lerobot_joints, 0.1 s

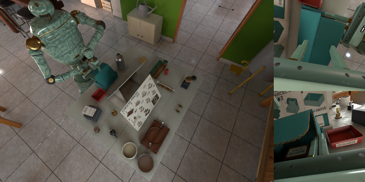R joints 39 28 -86 104 -19 -93 127, 491 -90 108, 99 0 -15, 0 -100 -3, 2. L joints 98 8 -101 86 112 -92 20, 487 -18 200, 15 -2 -99, -99 -6 -15, 59. Torso joints 369. Base. Camera 1301 -422 1156, -32 38 -87, 81 58 -4
{"right_j1.pos": 38.9, "right_j2.pos": 27.8, "right_j3.pos": -86.0, "right_j4.pos": 104.0, "right_j5.pos": -19.5, "right_j6.pos": -93.2, "right_j7.pos": 127.1, "right_grip.pos": 2, "left_j1.pos": 97.8, "left_j2.pos": 8.0, "left_j3.pos": -100.9, "left_j4.pos": 86.4, "left_j5.pos": 111.9, "left_j6.pos": -92.0, "left_j7.pos": 20.4, "left_grip.pos": 54, "t1.pos": 369.3, "forward.pos": 0.0, "left.pos": 0.0, "turn_left.pos": 0.0}

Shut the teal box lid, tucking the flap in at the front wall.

{"right_j1.pos": 38.9, "right_j2.pos": 27.7, "right_j3.pos": -85.7, "right_j4.pos": 104.1, "right_j5.pos": -19.0, "right_j6.pos": -93.2, "right_j7.pos": 127.1, "right_grip.pos": 0, "left_j1.pos": 95.7, "left_j2.pos": 4.5, "left_j3.pos": -101.2, "left_j4.pos": 81.8, "left_j5.pos": 111.2, "left_j6.pos": -91.8, "left_j7.pos": 18.4, "left_grip.pos": 54, "t1.pos": 369.2, "forward.pos": 0.0, "left.pos": -0.1, "turn_left.pos": 0.0}
